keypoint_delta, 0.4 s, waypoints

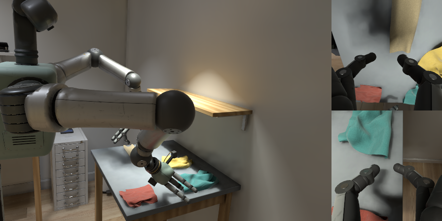R 79 504 873, 61 68 41, 57 -2 -82, 23, tips 0 -21 145, 23 102 129, 0 19 146, -23 103 129. L -137 433 1158, 0 100 0, 90 0 43, 37, tips 0 28 145, 23 -103 129, 0 -26 146, -23 -103 129. Base. Camera 560, 2 22 98, 100 -7 0

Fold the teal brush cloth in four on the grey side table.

R500510496512494490491493526t500507499i500499501m500490497r500500500 L502500501500501500492499496t500500500i500500500m500499500r500501501 B500501500
